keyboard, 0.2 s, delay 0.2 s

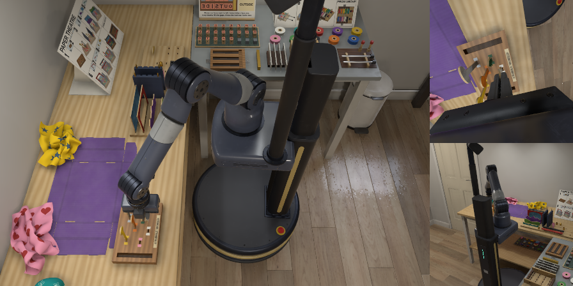R -233 1167 492, -1 100 1, 100 1 -2, 3. Base. Camera 1293, 0 83 56, 100 0 0

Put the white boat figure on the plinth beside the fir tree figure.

> f9 s1 x3
